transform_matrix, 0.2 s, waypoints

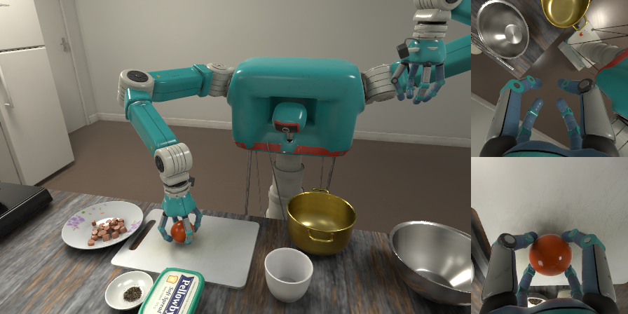R 514 -248 32, 0 2 -100, 71 70 1, 55, tips 0 -33 123, 33 0 123, 0 35 123, -33 0 124. L 325 285 377, 0 1 -100, 0 -100 -1, 36, tips 0 25 123, 25 0 123, 0 -24 123, -25 0 123. Camera 1101 29 551, -88 -20 -43, -22 98 0
right matrix: -0.702 0.712 -0.001 0.514 0.712 0.702 0.016 -0.248 0.012 0.011 -1.000 0.032; gripper: 0.055; thumb: 0.000 -0.033 0.123; index: 0.033 0.000 0.123; middle: 0.000 0.035 0.123; ring: -0.033 0.000 0.124
left matrix: 1.000 0.000 0.003 0.325 0.000 -1.000 0.006 0.285 0.003 -0.006 -1.000 0.377; gripper: 0.036; thumb: 0.000 0.025 0.123; index: 0.025 0.000 0.123; middle: 0.000 -0.024 0.123; ring: -0.025 0.000 0.123

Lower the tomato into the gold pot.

right matrix: -0.702 0.712 0.000 0.514 0.712 0.702 0.016 -0.246 0.011 0.011 -1.000 0.054; gripper: 0.040; thumb: 0.000 -0.027 0.122; index: 0.023 0.000 0.121; middle: 0.000 0.024 0.121; ring: -0.023 0.000 0.121
left index: 0.024 0.000 0.123; middle: 0.000 -0.025 0.123; ring: -0.024 0.000 0.123
